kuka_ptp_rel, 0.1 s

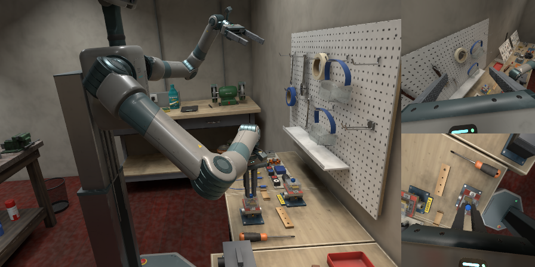R joints 47 27 -71 103 -128 94 143, 518 -102 112, 0 0 -100, -96 -27 0, 17. L joints 65 63 -22 112 -84 73 0, 624 314 693, 63 -63 -46, -71 -71 0, 128. Torso joints 863. Base. Camera 364 -1041 700, -3 95 -32, 100 0 -9

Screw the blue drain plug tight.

R: GRIP(0.0)
